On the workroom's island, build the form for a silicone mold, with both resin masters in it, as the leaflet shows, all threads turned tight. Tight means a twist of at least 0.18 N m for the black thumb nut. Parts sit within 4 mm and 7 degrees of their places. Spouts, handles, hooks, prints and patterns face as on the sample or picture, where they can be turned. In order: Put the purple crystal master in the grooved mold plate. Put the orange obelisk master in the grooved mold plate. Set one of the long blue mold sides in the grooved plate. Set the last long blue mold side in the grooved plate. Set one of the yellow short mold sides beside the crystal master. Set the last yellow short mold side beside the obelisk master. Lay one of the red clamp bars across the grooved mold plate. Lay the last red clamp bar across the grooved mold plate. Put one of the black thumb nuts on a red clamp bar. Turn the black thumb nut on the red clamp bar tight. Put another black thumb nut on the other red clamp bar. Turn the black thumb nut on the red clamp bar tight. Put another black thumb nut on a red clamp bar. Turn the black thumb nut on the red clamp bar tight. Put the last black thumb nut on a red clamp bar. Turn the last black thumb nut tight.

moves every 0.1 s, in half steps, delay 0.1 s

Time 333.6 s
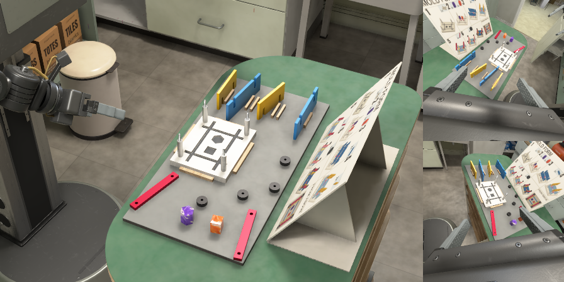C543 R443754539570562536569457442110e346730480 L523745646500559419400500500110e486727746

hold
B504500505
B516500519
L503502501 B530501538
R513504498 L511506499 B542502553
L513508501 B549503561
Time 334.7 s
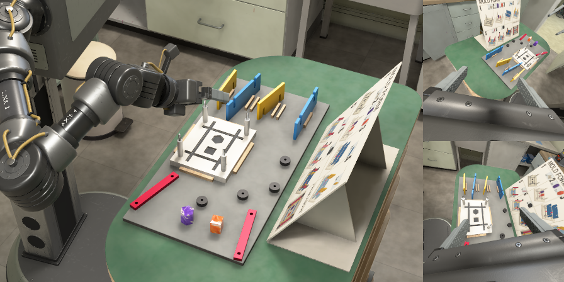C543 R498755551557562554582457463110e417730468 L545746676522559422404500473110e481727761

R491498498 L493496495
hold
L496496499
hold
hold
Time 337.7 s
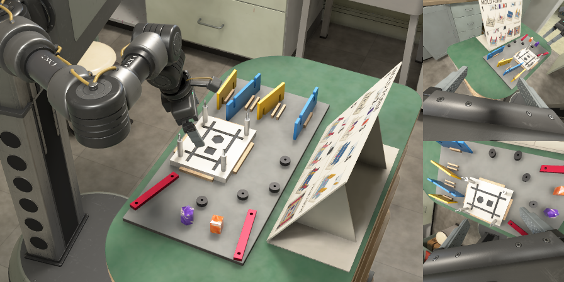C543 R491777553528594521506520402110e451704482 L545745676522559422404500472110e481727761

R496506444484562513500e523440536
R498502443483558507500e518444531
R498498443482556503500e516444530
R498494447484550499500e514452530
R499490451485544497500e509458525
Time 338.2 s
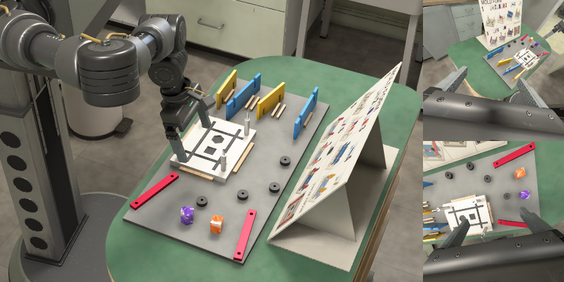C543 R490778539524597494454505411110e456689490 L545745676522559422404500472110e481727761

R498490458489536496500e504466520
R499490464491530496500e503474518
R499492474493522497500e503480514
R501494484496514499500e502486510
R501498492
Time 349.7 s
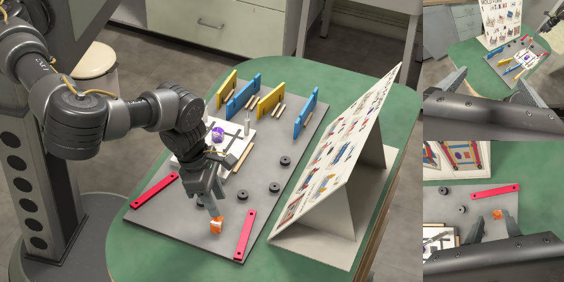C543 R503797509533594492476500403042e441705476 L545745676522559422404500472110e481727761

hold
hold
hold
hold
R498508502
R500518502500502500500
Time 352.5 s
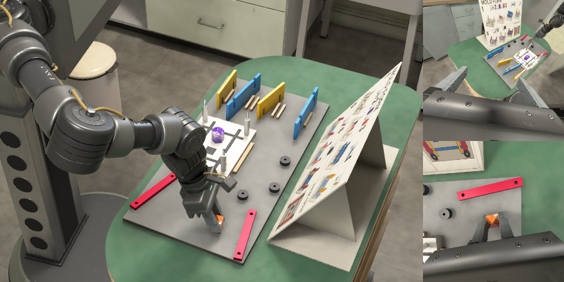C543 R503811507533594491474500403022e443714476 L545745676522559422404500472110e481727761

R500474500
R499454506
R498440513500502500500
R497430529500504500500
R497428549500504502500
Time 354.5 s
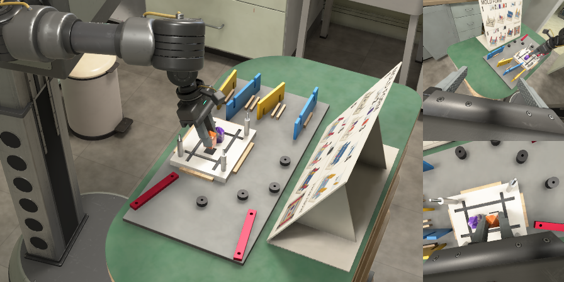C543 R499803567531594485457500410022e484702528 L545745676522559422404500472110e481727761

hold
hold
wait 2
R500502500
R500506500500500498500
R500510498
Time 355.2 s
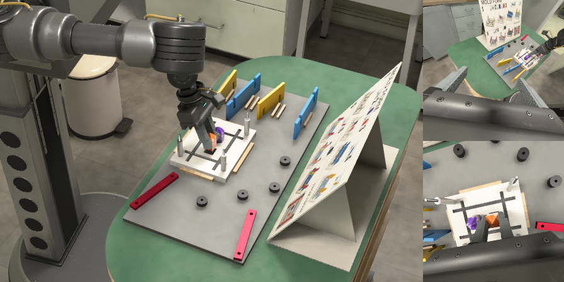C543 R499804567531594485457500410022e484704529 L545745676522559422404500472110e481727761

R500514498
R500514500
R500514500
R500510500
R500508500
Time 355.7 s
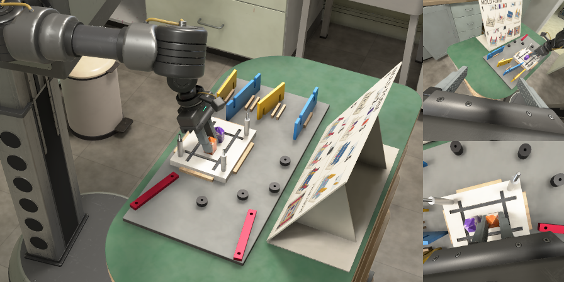C543 R499807567531594485457500410022e484707529 L545745676522559422404500472110e481727761

hold
hold
R500502500500500500510
R500500500500500500507
hold
hold
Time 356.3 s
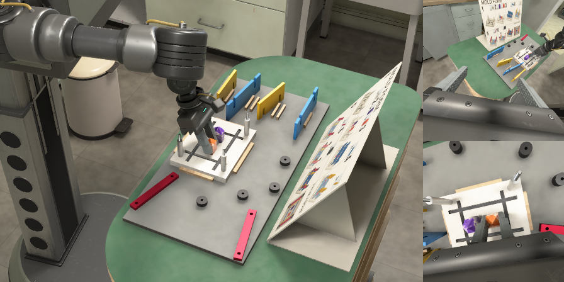C543 R499808567532594485457500410029e484707529 L545745676522559422404500472110e481727761

hold
hold
R498488500
R498476500
R501454504500496500500
R505438507500492500500
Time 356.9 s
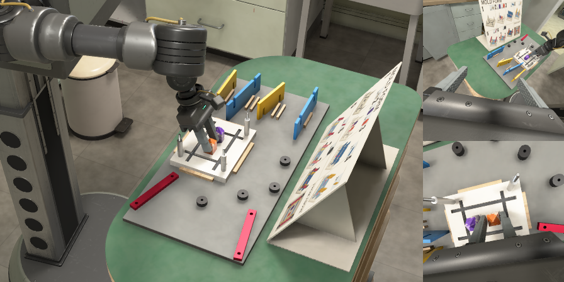C543 R499805567532594485457500410029e484706529 L545745676522559422404500472110e481727761

R512424522500480500500
R517420536500466500503
R525426556500450500500e487440505
R534440573500440500500
R541458588500432500500
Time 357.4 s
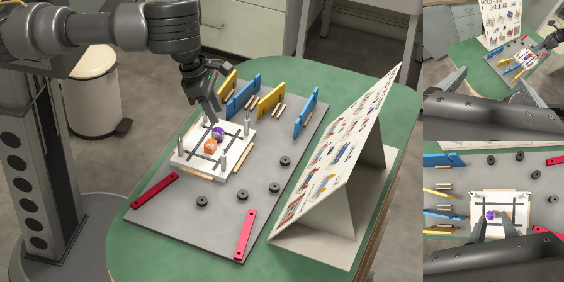C543 R503786576535594494484500401032e482691528 L544745676522559422404500472110e481727761

R544476596500428498500
R545496598502428498500
R543512598502428498500
R540528594502428500500e518540531
R537542589502428500500e519546535
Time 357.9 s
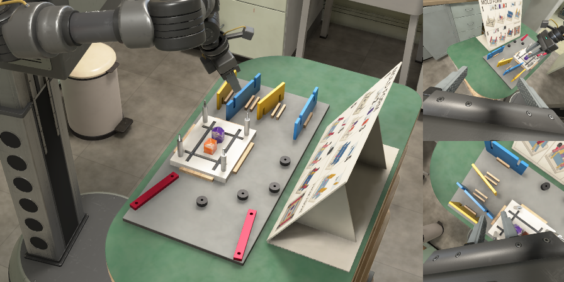C543 R514783601532593516545500411032e483692534 L545745676522559422404500472110e481727761

R532550573502436498500e516548534
R523550559502446498500e512540532
R513538538502462500500e509532525
R508526523502476500500
R504514509502488500500
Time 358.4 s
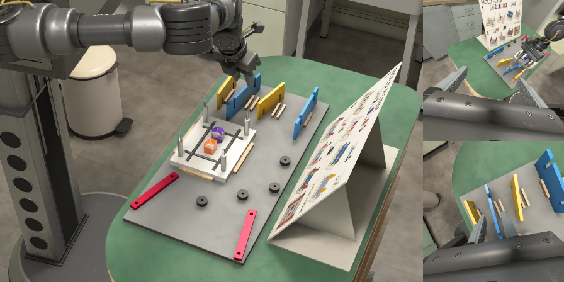C543 R521794616521593530581500441032e487702543 L545745676522559422404500472110e481727761

hold
hold
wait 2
R498506500
R498514500
R498528498
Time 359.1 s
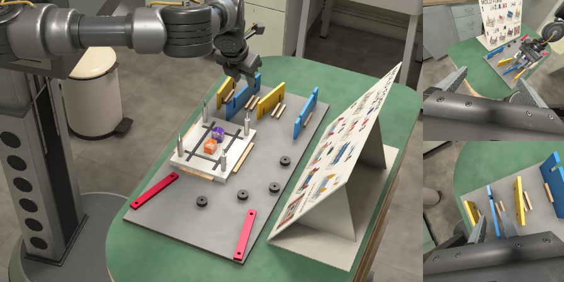C543 R521796617521593531583500444032e487704543 L545745676522559422404500472110e481727761

R500538498
R500540498
R500534500
R500524500
R500512500
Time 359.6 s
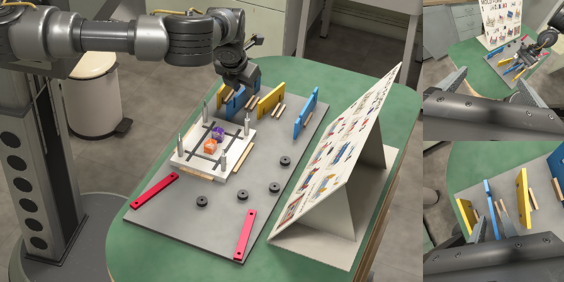C543 R521804617520593531583501444032e488710544 L545745676522559422404500472110e481727761

R500504500
hold
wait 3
R500500498498500500467
hold
hold
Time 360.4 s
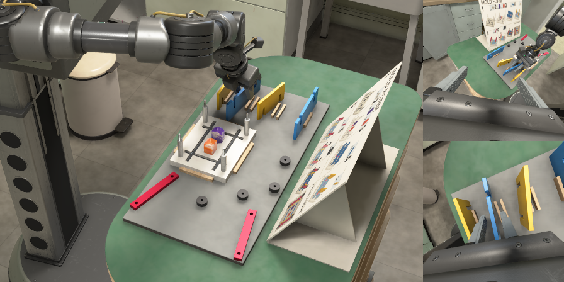C543 R521806617520593530583500444024e488712544 L545745676522559422404500472110e481727761

hold
hold
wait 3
R498488500
R498474500
R495452495
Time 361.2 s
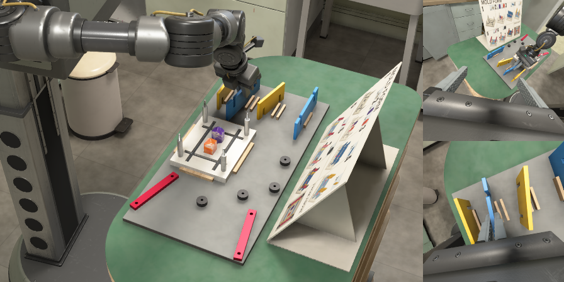C543 R521804617520593530583500444006e488711544 L545745676522559422404500472110e481727761

R490438488500498500500
R478434469500496500500
R467444451500494500500
R452462430500492500500e476462423
R442480415500490500500e469474412
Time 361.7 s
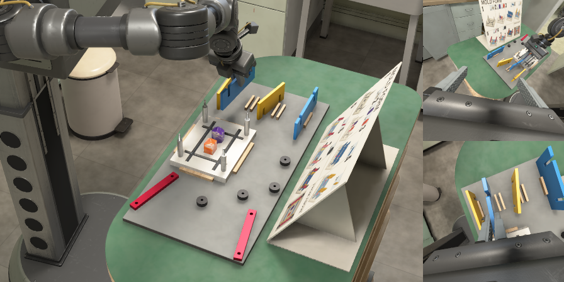C543 R516790610520593531584500446006e486700536 L545745676522559422404500472110e481727761

R434496408500490502500e464486407
R432508407500490502500e460498406
R437518410500490502500e457506408
R440526416498490500500
R450534430498492500500
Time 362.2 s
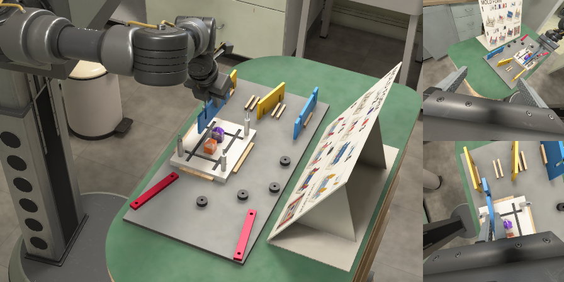C543 R500791587517593532589500453006e476697513 L545745676522559422404500472110e481727761

R462536448500494500500
R478532469
R489524486
R497512496
hold
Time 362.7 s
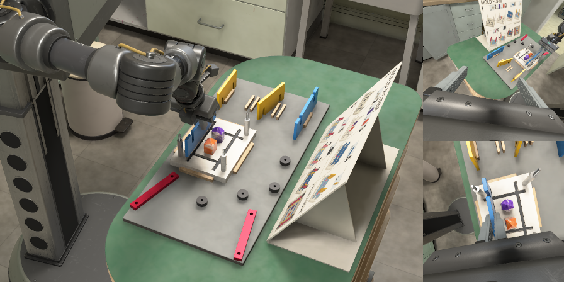C543 R493799577516593533590500457006e470704501 L545745676522559422404500472110e481727761

hold
hold
hold
R500502500
R500506500
R500510500
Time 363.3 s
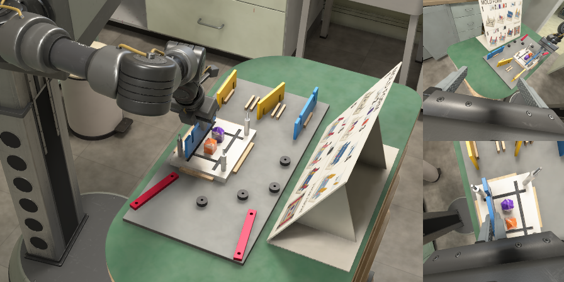C543 R493799577516593533590500457006e470704501 L545745676522559422404500472110e481727761

R500512500
R500514500
R500514500
R500512500
R500508500
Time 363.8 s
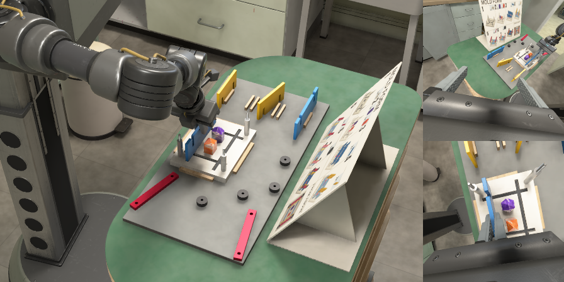C543 R493802577516593533590500457006e471707501 L545745676522559422404500472110e481727761

hold
hold
R500502498500498500512
R500500498
hold
hold
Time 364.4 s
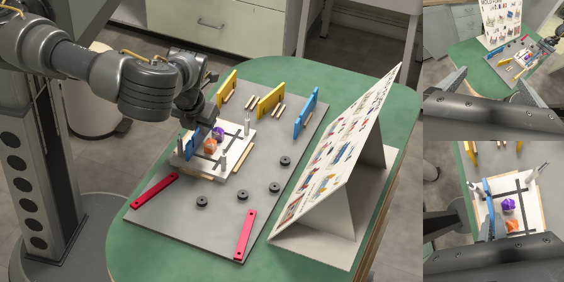C543 R493803577516593533590500457013e470708501 L545745676522559422404500472110e481727761

hold
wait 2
R500488500
R500474500
R504454501
R511442506
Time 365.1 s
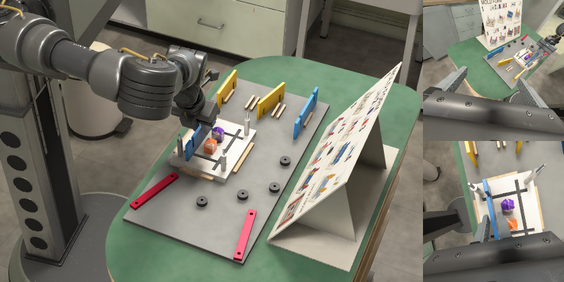C543 R493801577516593533590500457018e470706501 L545745676522559422404500472110e481727761

R528436511e501440514
R548438518500502500513
R572452525
R589470530
R600484534502500500500
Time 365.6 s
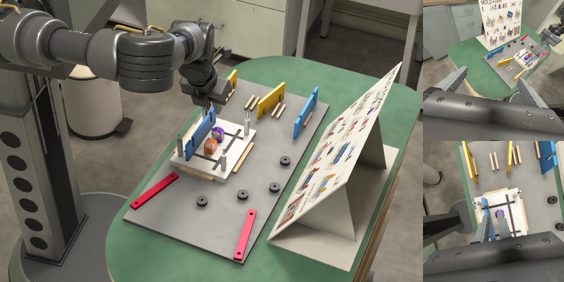C543 R502786581516593533590500457021e471694506 L544745676523559422404500472110e481727761

R604494536
R604502534
R604508536
R604514536502500498500
R604522536
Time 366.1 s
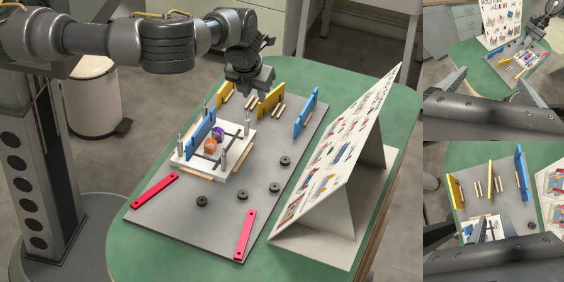C543 R528784589516593534590500457031e480696522 L545745676523559423404500472110e481727761

R604528534
R600532532
R587534529
R571532523502502498500
R550526517
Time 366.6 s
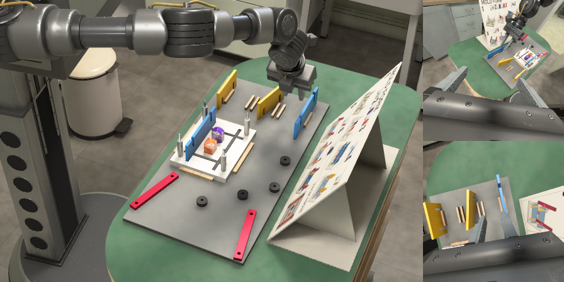C543 R553791598516593534590501457031e488706546 L545745676523559423404500472110e481727761

R532518510
R517508503500500498500
hold
hold
hold
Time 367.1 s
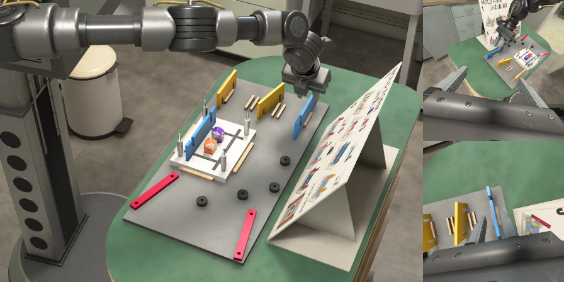C543 R561795600517592535590500456031e489713558 L545745676522559422404500472110e481727761

hold
R498508500
R498516500500498500500
R498528498
R500536498
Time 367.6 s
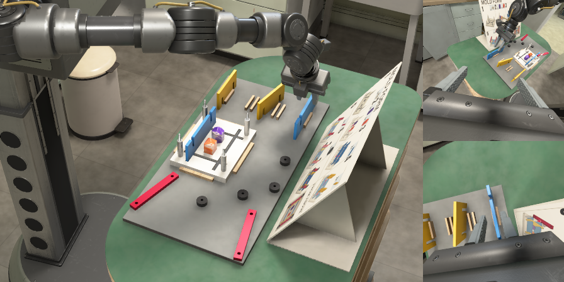C543 R561797601517592535590500457031e489714558 L545745676522559422404500472110e481727761

R500540498
R500534500
R500524500
R500514500
hold
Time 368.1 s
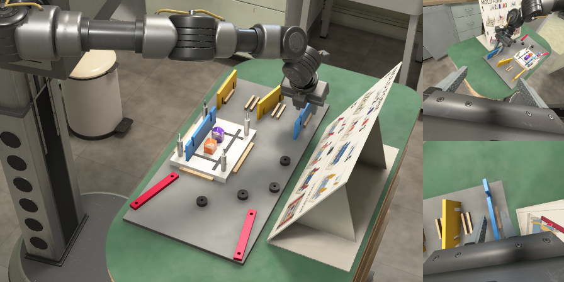C543 R561805600516592535590500457031e489721560 L545745676522559422404500472110e481727761

hold
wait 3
R500500500500500500469
hold
R498500500
hold
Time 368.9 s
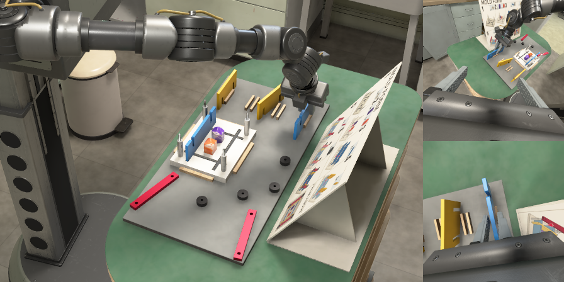C543 R561806600517592535590500457011e489721561 L545745676522559422404500472110e481727761

hold
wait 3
R500488498
R498472498
R491452494
R481434487
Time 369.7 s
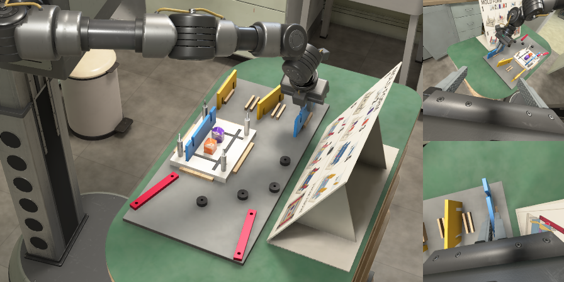C543 R561802600517592535590500457006e489719559 L545745676522559422404500472110e481727761

R465420478
R452414470
R436420463
R425428457
R418442452
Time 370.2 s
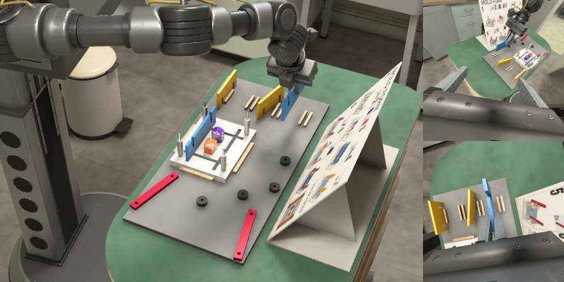C543 R549783594517592535590499457006e487701540 L545745676522559422404500472110e481727761

R413452447e458448404
R406466444e452456405
R404476445
R404494445
R409512446
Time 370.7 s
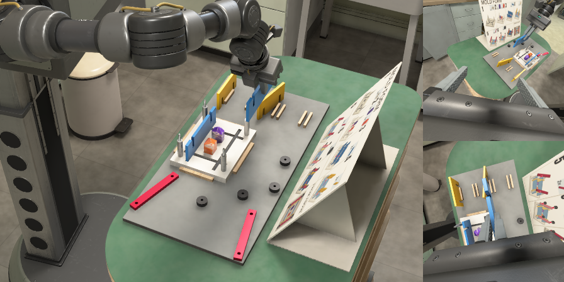C543 R527773580517592535590499457006e475689515 L545745676522559422404500472110e481727761

R420534450
R434552461
R454570474
R473578485
R488578490
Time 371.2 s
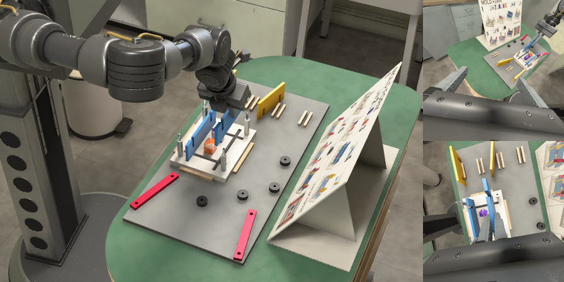C543 R510785571517592535590500457006e467695499 L544745676522559422404500472110e481727761

R495570497
R498552500e509532504
R498534500
R500514500
hold
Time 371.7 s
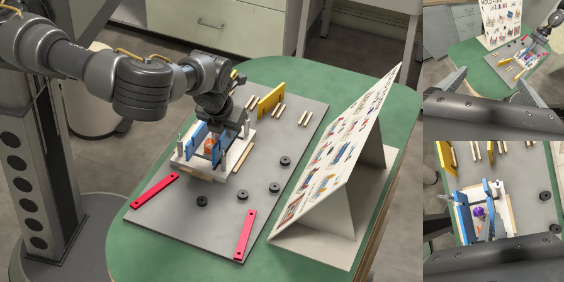C543 R509799570516592535590500457006e468705499 L545745676522559422404500472110e481727761

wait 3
R500502500
R500506500
R500510498
R500512498
R500514500
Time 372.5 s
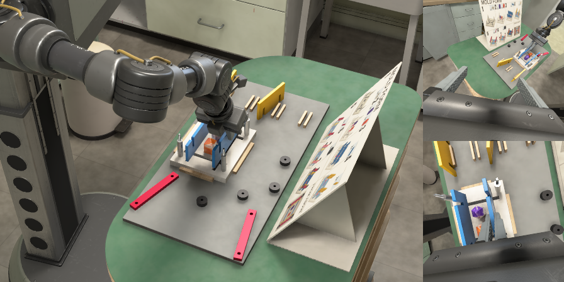C543 R509800570516592535590500457006e469706499 L545745676522559422404500472110e481727761

R500512500
R500510500
R500506500
R500504500
hold
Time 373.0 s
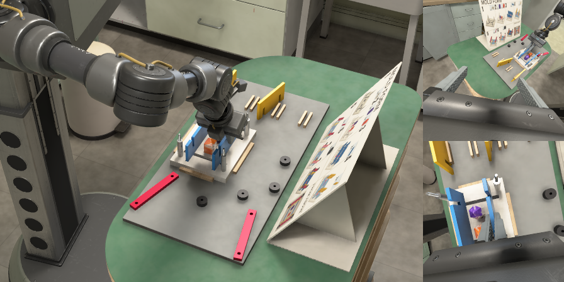C543 R509803570517592535590500457006e469709499 L545745676522559422404500472110e481727761

hold
R500502500500500500512
R500500500
hold
hold
hold
